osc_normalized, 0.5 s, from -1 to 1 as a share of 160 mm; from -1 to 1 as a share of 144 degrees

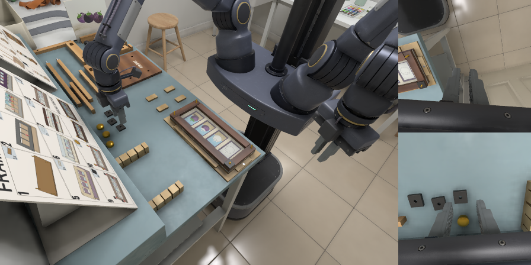R 558 -203 66, -1 0 -100, 1 100 0, 35. L 305 329 215, 1 0 -100, 35 94 0, 13. Base. Camera 742 344 634, -47 -44 -77, -74 67 7

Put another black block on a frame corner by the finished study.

[0.010, -0.030, -0.112, 0.000, 0.000, 0.000, 0.37, 0.000, 0.000, 0.000, 0.000, 0.000, 0.000, 0.77, 0.000, 0.000, 0.000]
